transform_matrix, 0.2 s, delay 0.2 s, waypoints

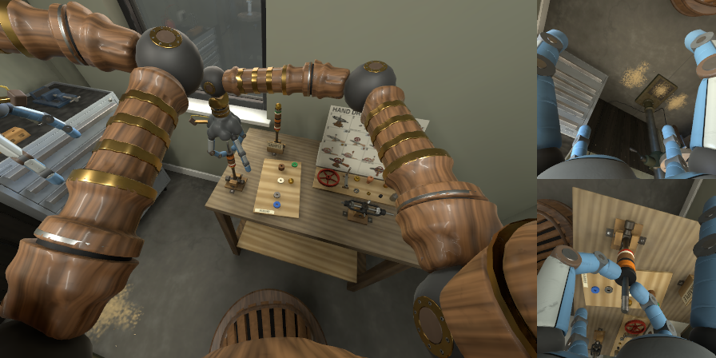R 695 90 210, 0 0 -100, 59 -81 0, 24, tips 0 -24 163, 129 0 171, 0 20 163, -120 0 176. L 490 533 426, 5 1 -100, -56 -83 -4, 195, tips 0 110 179, 110 0 179, 0 -110 179, -110 0 179. Camera 114 -7 759, 61 -7 -79, -10 -99 0
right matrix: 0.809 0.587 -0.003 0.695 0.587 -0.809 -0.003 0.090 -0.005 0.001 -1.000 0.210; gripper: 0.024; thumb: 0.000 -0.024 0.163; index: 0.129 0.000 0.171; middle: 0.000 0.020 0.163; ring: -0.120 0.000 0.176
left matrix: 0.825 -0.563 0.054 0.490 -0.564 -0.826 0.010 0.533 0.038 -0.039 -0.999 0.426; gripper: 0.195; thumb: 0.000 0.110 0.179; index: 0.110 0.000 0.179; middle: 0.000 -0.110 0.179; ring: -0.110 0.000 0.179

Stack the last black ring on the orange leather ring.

right matrix: 0.804 0.595 0.000 0.695 0.595 -0.804 -0.001 0.089 -0.001 0.001 -1.000 0.206; gripper: 0.010; thumb: 0.000 -0.018 0.159; index: 0.130 0.000 0.171; middle: 0.000 0.011 0.157
left matrix: 0.825 -0.563 0.055 0.489 -0.564 -0.826 0.011 0.533 0.039 -0.040 -0.998 0.427
